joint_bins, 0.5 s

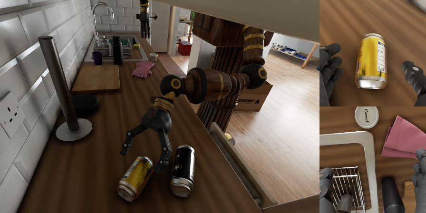R joints -32 139 123 -66 38 125, 435 -370 1115, 0 0 -100, 0 100 0, 126, tips 0 -75 145, 23 74 147, 0 74 147, -23 74 147. L joints 9 41 84 -1 -61 146, 598 658 991, 49 61 -62, 77 -63 -1, 98, tips 0 58 145, 23 -57 147, 0 -58 147, -23 -57 147. Torso joints 886. Camera 641 949 1374, -23 -79 -57, -97 23 7

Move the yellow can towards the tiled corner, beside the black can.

127 129 127 130 127 127 255 128 128 128 128 128 128 128 128 128 128 128 128 88 157 200 140 85 165 203 128 128 128 128 128 128 128 128 128 128 128 128 128
